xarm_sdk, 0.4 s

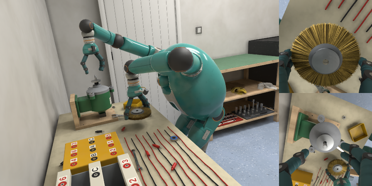R 565 5 1100, 0 -1 -100, -93 -37 0, 71, tips 0 -46 146, 12 41 147, -12 42 147. L 400 217 881, 0 0 -100, 85 53 0, 126, tips 0 80 142, 12 -79 144, -12 -78 144. Base. Camera 631 1171 1282, -25 -92 -29, -95 29 -12
right.set_servo_cartesian([564.8, 4.8, 1099.9, 179.8, -0.3, -68.2])
right.set_gripper_position(476)
right.move_thumb(0.0, -46.0, 145.7)
right.move_index(11.5, 41.4, 146.7)
right.move_middle(-11.5, 41.9, 146.6)
left.set_servo_cartesian([400.0, 216.9, 880.6, 179.9, 0.0, 121.7])
left.set_gripper_position(850)
left.move_thumb(0.0, 80.4, 142.1)
left.move_index(11.5, -79.0, 144.1)
left.move_middle(-11.5, -78.3, 144.1)
base.move(0.0, 0.0, 0.0)

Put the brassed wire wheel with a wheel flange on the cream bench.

right.set_servo_cartesian([564.9, 5.8, 1099.9, 179.9, -0.3, -68.2])
right.set_gripper_position(456)
right.move_thumb(0.0, -42.0, 145.7)
right.move_index(11.5, 42.4, 146.6)
right.move_middle(-11.5, 41.8, 146.5)
left.set_servo_cartesian([387.4, 231.1, 829.0, 179.8, 0.2, 120.0])
left.move_thumb(0.0, 63.0, 148.3)
left.move_index(11.5, -64.7, 149.5)
left.move_middle(-11.5, -65.1, 149.0)
base.move(0.0, 0.1, 0.0)
